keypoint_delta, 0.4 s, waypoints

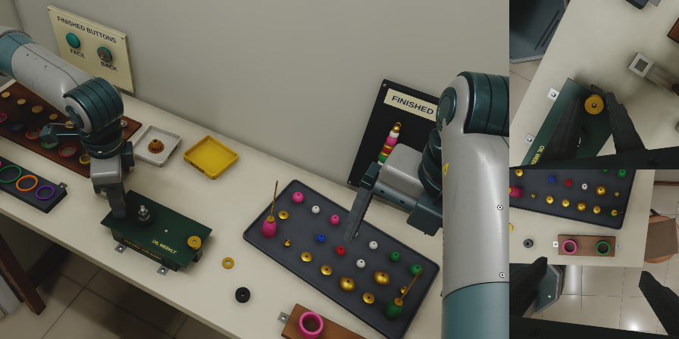R 230 530 312, 0 100 0, 83 0 -55, 128. L -215 763 552, 0 100 0, -19 0 98, 33. Camera 822, 5 76 65, 100 -7 0

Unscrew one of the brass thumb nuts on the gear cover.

R500500500500500501500500501 L500501500502499467497499534
